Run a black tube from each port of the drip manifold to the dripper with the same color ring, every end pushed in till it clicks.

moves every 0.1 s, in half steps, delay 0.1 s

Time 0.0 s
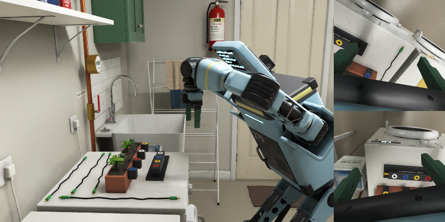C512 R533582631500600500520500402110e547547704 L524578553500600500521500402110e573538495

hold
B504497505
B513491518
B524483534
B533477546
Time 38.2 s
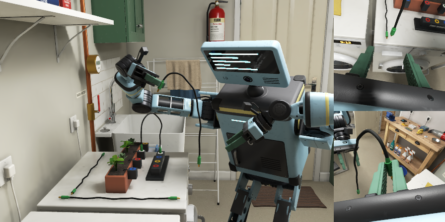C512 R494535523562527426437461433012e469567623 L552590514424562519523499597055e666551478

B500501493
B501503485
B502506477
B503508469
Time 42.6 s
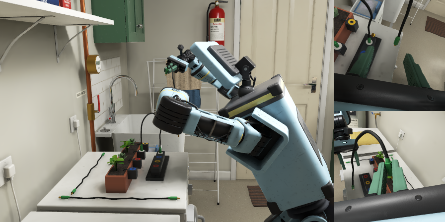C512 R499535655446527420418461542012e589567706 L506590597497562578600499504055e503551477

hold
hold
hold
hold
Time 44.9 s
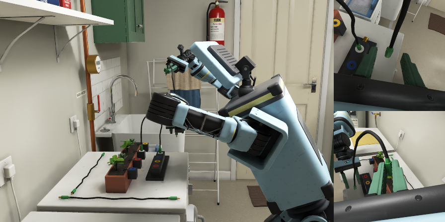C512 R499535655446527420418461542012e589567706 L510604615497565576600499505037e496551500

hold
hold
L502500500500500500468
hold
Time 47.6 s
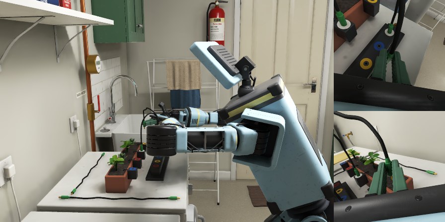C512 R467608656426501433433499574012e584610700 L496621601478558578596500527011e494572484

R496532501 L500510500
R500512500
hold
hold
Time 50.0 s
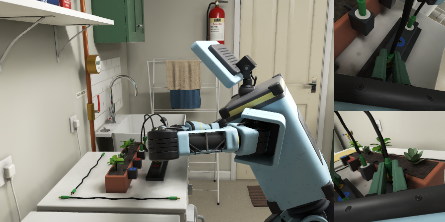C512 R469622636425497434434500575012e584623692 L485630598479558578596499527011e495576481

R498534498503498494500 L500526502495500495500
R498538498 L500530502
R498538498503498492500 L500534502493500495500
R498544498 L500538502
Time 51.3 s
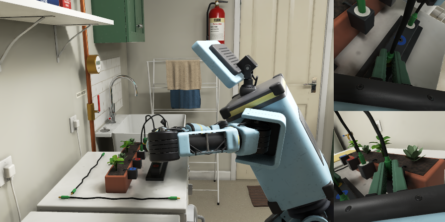C512 R469623636425495434434500575011e584626691 L485631598479559578596499527011e495577482

R496496497 L500490502500500498500
R496494497 L500488502
R498494496500500500500
hold
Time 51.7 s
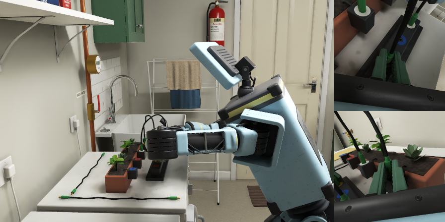C512 R469623636426499433433501574012e584623693 L485631598479560577596498528011e495575482

L500488500504502501500
hold
hold
R502498500500500500500 L502500500500500500500
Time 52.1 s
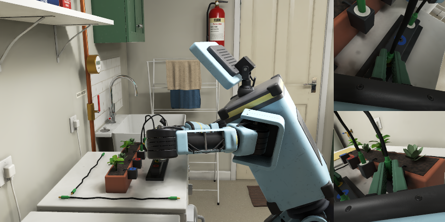C512 R469623636425499433433501575012e584623693 L485631598480560577596498527011e495575482

hold
hold
hold
R502500500500500500500 L502500500500500500500
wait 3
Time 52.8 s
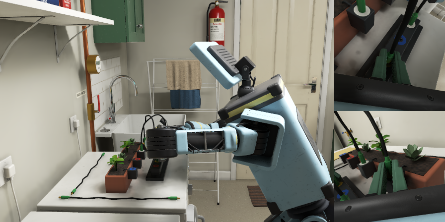C512 R469623636425499434434501575012e584623693 L485631598480561577596498527011e495574483

R502500500500500500516 L502500500500500500516
hold
hold
hold
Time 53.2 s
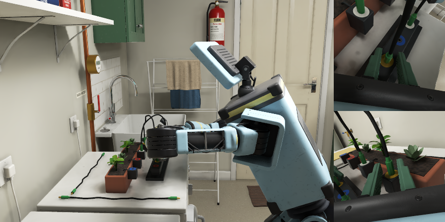C512 R469623636425499434434501575028e584623693 L486631598480561577596498527027e495574483

hold
R502498504 L503486490504500499500
R509494509498500502500 L506464471
R516490516 L512452454497496492500
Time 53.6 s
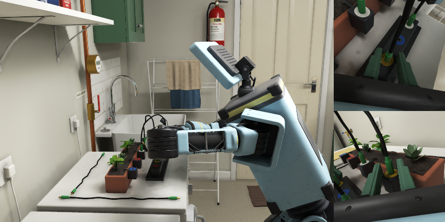C512 R470623637425499434434501575028e585623693 L486629597480560578596497527027e495574481

R525492521 L517452441487490477500e531426460
R532490528 L519468445481486464500e529426474
R537490534 L521492457478482456500e517452492
R539482533504500498500 L522512465476482453500e506472503
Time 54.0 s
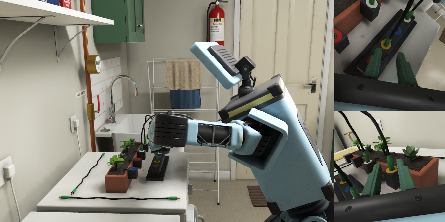C512 R476621642425498434434501575028e590622696 L490620585486570570592482536027e501562473

R540470529507498493500 L524518469476482453500e499490510
R539468523512498486500 L526520466474482453500e497498506
R541468519518498482500 L525518460474482453518
R541468517519498479500 L520508451472480457500
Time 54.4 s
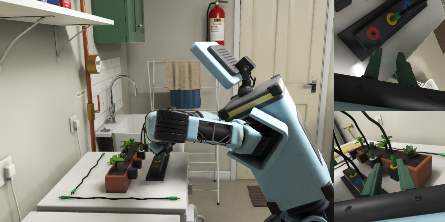C512 R484614648426508433433500574028e598612704 L495624578505583555575460553027e502559474

R541472517519500477528 L516502439469478460500
R541472517519500477500 L511492430467476462500
R541472517519498477500 L508484420463476464500
R541472517519498479500 L505478411461476467500e515500476
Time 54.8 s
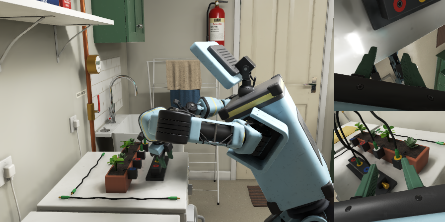C512 R494608652429530436433501574050e605591711 L498623564524590537550456574045e503558471

R541472519521498479500 L500472403460476469500e516506472
R539470519521498477500 L497476400458476471500e514512472
R539470517519500477500 L497484402456476473500e511510478
R537476517518500480500 L496508410456478473500
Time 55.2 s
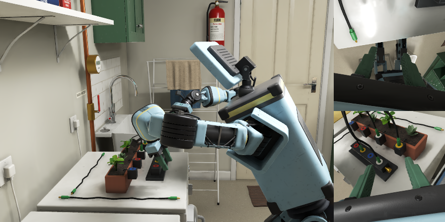C512 R502601656436550442433500574056e610580712 L498618542540590516526472593045e507559465

R532480516516500484500 L498538422458478473500
R524482513512500486500 L499558444467482478500
R519484508509498489500 L498562470478488487500
R513490504505498493500 L501546490489494493500
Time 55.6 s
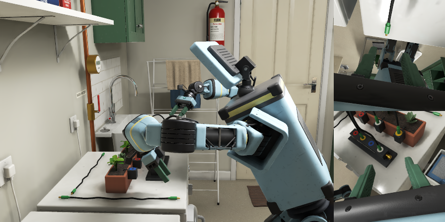C512 R509597659443564448433501574056e612575712 L498627528555583499509495600045e507563463

L500522498
hold
hold
hold
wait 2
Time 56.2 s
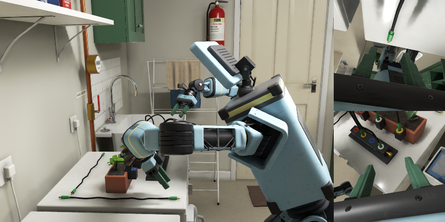C512 R510596660445565449433501574056e612574712 L498631527556582498507498600045e505565465

hold
R498500498
hold
R500500500
hold
L504504499498500500485
L514520498498500498500
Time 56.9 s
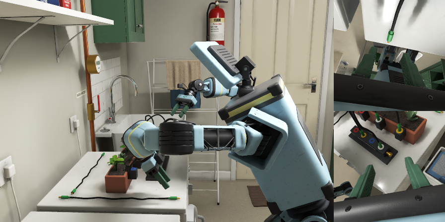C512 R510596660445565448433501574056e612574712 L498631527556583498507498600045e505565465

L524538499496498499500
L522550497e496528499
L516554498
L508544499
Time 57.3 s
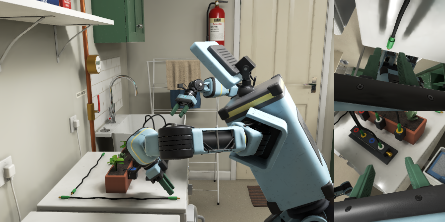C512 R510596660444565448433501574056e612574712 L502640527557582496506501600030e505568465

L504528499
L500514500
hold
hold
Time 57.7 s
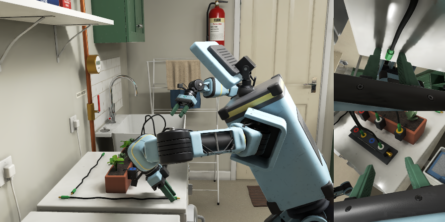C512 R510596660445565449433501574056e612574712 L503645527557582496506501600030e504572465

L500498500500500500470
hold
hold
hold
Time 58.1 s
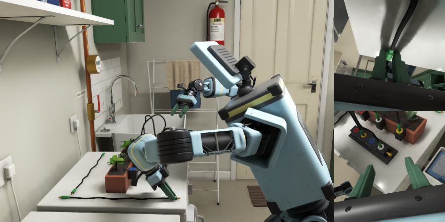C512 R510596660445565448433501574056e612574712 L503645527557582496506501600012e504572465

hold
hold
R496496488 L496472502504502503500
R493492477 L488440504509504507500
R489486465 L471414510514506514500
